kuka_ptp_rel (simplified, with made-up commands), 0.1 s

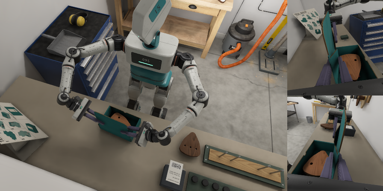R joints 100 42 -108 65 -16 66 -85, 582 -113 158, 3 88 -47, 100 -3 0, 13. L joints 98 30 -105 60 -17 64 -82, 588 23 158, -4 -88 -47, -100 4 1, 21. Torso joints 331. Base. Camera 908 228 1151, -50 -15 -85, -33 94 3

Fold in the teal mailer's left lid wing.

R: GRIP(24.1)
L: GRIP(0.0)
